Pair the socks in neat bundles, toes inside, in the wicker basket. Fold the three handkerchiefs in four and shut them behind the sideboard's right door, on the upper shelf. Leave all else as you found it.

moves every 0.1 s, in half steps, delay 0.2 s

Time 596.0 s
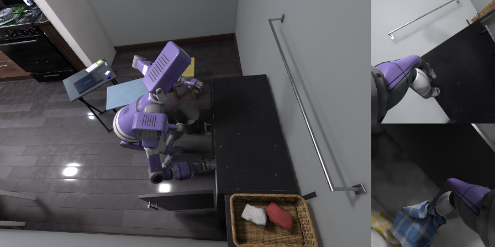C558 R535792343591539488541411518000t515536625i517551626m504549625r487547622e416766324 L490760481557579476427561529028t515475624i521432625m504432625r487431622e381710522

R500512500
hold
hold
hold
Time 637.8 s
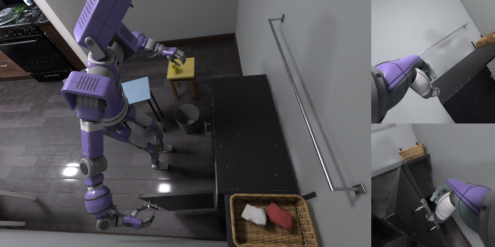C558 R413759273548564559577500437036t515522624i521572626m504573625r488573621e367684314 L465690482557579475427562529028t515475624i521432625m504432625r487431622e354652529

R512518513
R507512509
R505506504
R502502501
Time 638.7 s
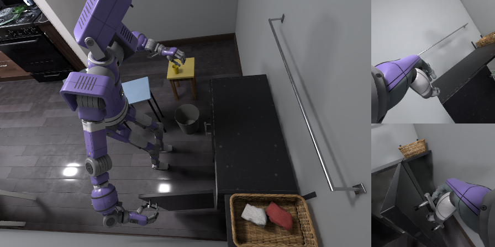C558 R416763276548564559577500437033t515523624i521571626m504572625r488572621e370686315 L465690482557579475427562529028t515475624i521432625m504432625r487431622e354652529

Rt500504500i500494500m500496500r500496500
Rt500503500i500494500m500496500r500496500
Rt500503500i500494500m500496500r500496500
Rt500504500i500494500m500496500r500496500
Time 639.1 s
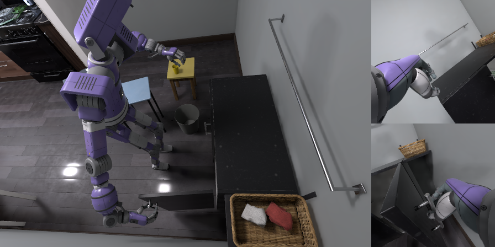C558 R416763276548564559577500437021t515529624i521562626m504566625r488566621e370686315 L465690482557579475427562529028t515475624i521432625m504432625r487431622e354652529

Ri500494500m500496500r500496500
Rt500499500i500494499m500496500r500496500
Ri500493499m500496500r500496500
Ri500495500m500496500r500496500
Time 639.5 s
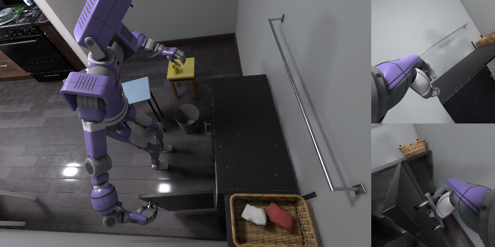C558 R416763276548564559577500437012t515531624i521554625m504560625r488560621e370686315 L465690482557579475427562529028t515475624i521432625m504432625r487431622e354652529

Rm500495500r500496500
Rm500495500r500496500
Rm500495500r500496500
Rm500495500r500496500
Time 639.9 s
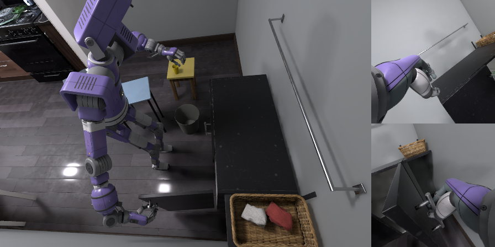C558 R416763276548564559577500437008t515529624i521550626m504554625r488555621e370686315 L465690482557579475427562529028t515475624i521432625m504432625r487431622e354652529

Rt501510498i499496498m500499499r500496500
Rt502522493i499488495m500497497r500495500
Rt503531487i498482491m500493495r500495500
Rt502522491i498486494m500493497r500496498
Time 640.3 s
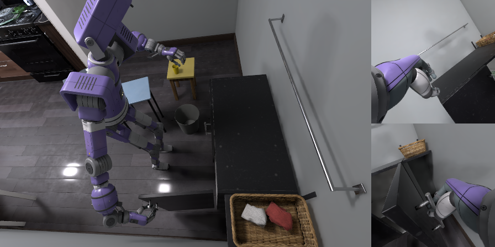C558 R416763276548564559577500437000t515536623i521546624m504552624r488551622e370686315 L465690482557579475427562529028t515475624i521432625m504432625r487431622e354652529

Rt503522491r501495498
Rt503525489i497484492m501493497r501495498
Rt504529486i497482491m501493496
Rr501495498
Rt504531485i497482490m500492496
Ri497481490
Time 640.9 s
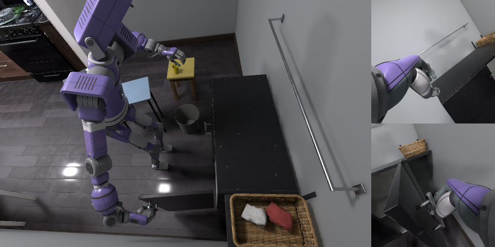C558 R417763276548565559578500437000t515537623i521545624m505551624r487550622e370686315 L465691482557579475427562529028t515475624i521432625m504432625r487431622e354652529

R498502510502502501500
R499502530502504501500
R499504547
R501504552501504498500e441508548
R505504549501506498500
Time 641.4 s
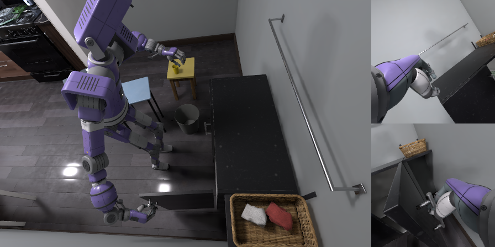C558 R416763281549565558577500436000t515536623i521545624m504550624r488549621e360688322 L465690482557579475427562529028t515475624i521432625m504432625r487431622e354652529

R506504550503506499500
R508504552
R508502552503504499500t504532485i497483491m500494498r501496498
R510502551503506499500
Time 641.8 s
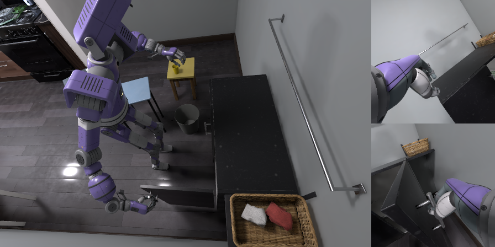C558 R416763292551565556574500433000t516536623i521544624m504549624r488548621e349689331 L465690482557579475427562529028t515475624i521432625m504432625r487431622e354652529

R513502550
R513502550503504499500m501494497r501497499
R515502549503504499500
R517502550501504498500
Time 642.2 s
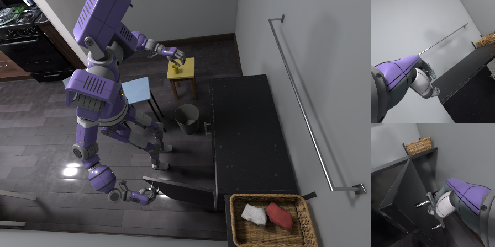C558 R417763302553565554571500430000t516536623i521544624m504549624r488548621e342689340 L465690482557579475427562529028t515475624i521432625m504432625r487431622e354652529

R518502548501504498500
R519502546503504499500r500498499e487500527
R521502547503504499500e488498525
R522502547503504499500t504533484m500495497
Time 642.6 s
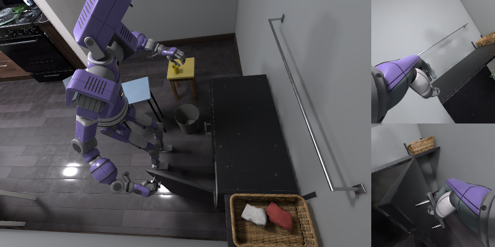C558 R419763312555565552569500428000t516536623i521544624m504548624r488549621e338689347 L465691482557579475427562529028t515475624i521432625m504432625r487431622e354652529

R524502548503504499500
R524500544503504499500
R526500544501504498500t504533484
R526502544501504498500m501494497
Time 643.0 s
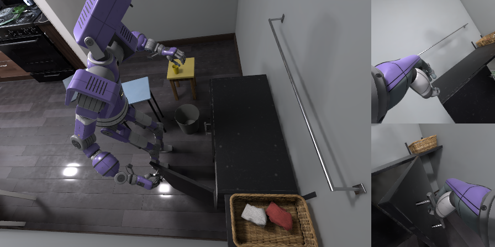C558 R422763321557565551567500426000t516536623i521544623m504549624r488549620e336689354 L465690482557579475427562529028t515475624i521432625m504432625r487431622e354652529

R528502545503504499500
R528500543503504499500
R529500541503504499500
R532502540503504499500
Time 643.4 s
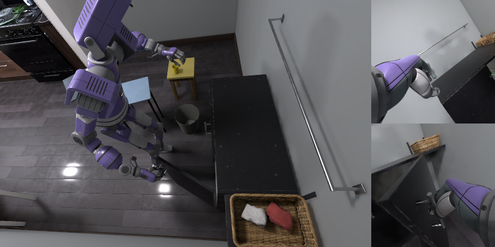C558 R426763331558565549564500423000t516537623i521544624m504548624r488549620e335689360 L465690482557579475427562529028t515475624i521432625m504432625r487431622e354652529

R532500540503504499500
R527500530
R516500513
Rm501495497r501499500
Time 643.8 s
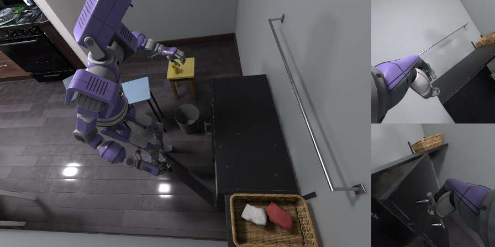C558 R431763339560565547562500422000t516537623i521544624m504548624r488548620e335690363 L465690482557579475427562529028t515475624i521432625m504432625r487431622e354652529

hold
hold
R516500515501502498500m500496498r500497499e504504501
R529500531501504498500i497483490
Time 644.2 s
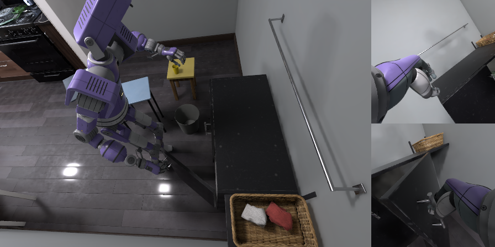C558 R432763339560565547562500422000t515537623i521544624m505548624r488550621e335690363 L465690482557579475427562529028t515475624i521432625m504432625r487431622e354652529

R537502538503506499500t505532484r501495498
R536502535i497482490
R536500533503504499500i497483491
R539500532502504501500
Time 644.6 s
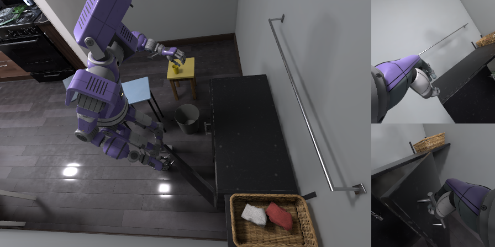C558 R437763347562565545559500419000t514538623i521545624m504548624r488551621e336691365 L465690482557579475427562529028t515475624i521432625m504432625r487431622e354652529

R541500533502504501500i497482490r501496498
R538500530501504498500e520510469
R539500528501504498500t506532484m500497499
R540500529503504499500m501494496e531516471
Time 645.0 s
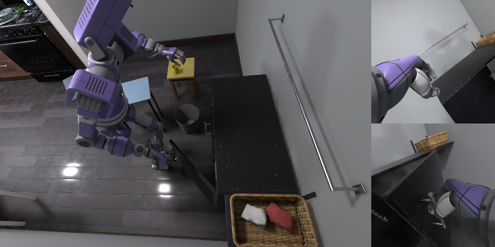C558 R446763355564564543556499417000t514538623i521544624m504547624r488552621e339692357 L465690482557579475427562529028t515475624i521432625m504432625r487431622e354652529

R541502527502504501500e532516472
R542502525502504501500e534516479
R544500526502504501500r500496498e538518480
R543500523500504500500e538518491
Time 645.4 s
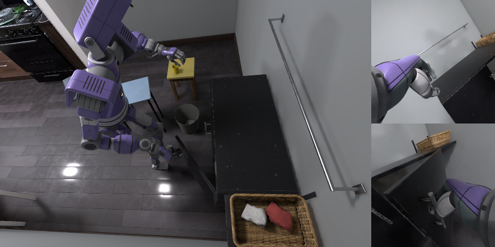C558 R454763362565564541553500415000t514539623i521545624m505546623r488552621e345695353 L465690482557579475427562529028t515475624i521432625m504432625r487431622e354652529

R543500521500504500500e538518502
R545500522503504499500t507531485e541518499
R546500520503504499500e544518491
R545500517502504501500e542518497
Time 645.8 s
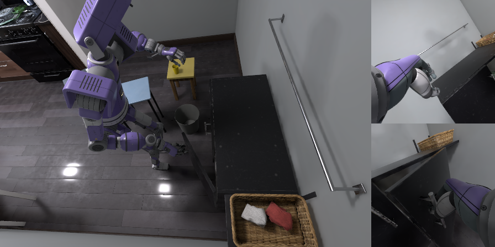C558 R463763367566564539551500414000t515539623i521545624m505546623r487552621e353699353 L465691482557579475427562529028t515475624i521432625m504432625r487431622e354652529

R545500517502504501500e544516498
R545500515500504500500e547514495
R546500514500504500500i497481489r501496499e548512499
R546500514502504501500e549512500
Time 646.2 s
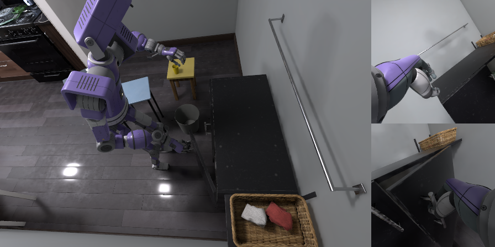C558 R471763371567565536548499412000t515539623i521545624m505546623r487552620e362703353 L465690482557579475427562529028t515475624i521432625m504432625r487431622e354652529

R549500512503504499500e551510496
R550500511503504499500t505530485i497482490r501496498e551510501
R548500510502506501500e551508501
R544500508e551504496
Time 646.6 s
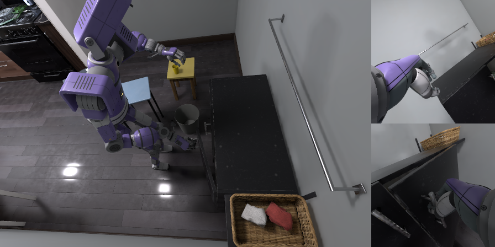C558 R481763374569564534545500411000t514539623i521545624m505546623r488553621e373705354 L465690482557579475427562529028t515475624i521432625m504432625r487431622e354652529

R529498503r500497499e533500493
Re512500496
hold
R499500497r501496498
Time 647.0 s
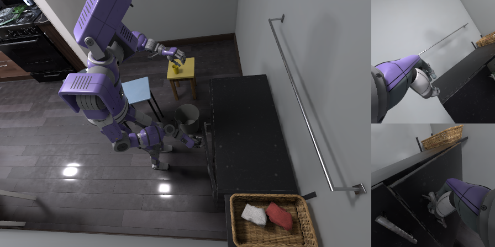C558 R487763376569564533543500410000t514540623i521545624m505546623r487553621e380705354 L465691482556579475427562529028t515475624i521432625m504432625r487431622e354652529

hold
R505500498500502500500
R511500498r501497499
R516500498e517500494
R516500498e521498489
